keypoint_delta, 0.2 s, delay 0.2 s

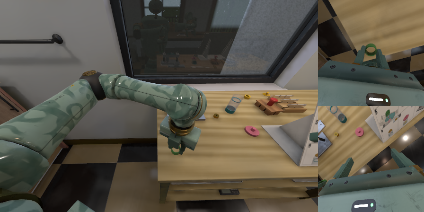R 429 222 111, 21 87 44, 89 1 -45, 110. L 62 365 185, 1 100 0, 86 -1 -51, 32. Base. Camera 438, 0 67 75, 100 0 0

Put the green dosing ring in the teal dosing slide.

R500500500 L531449580474501520527500484 B500500500
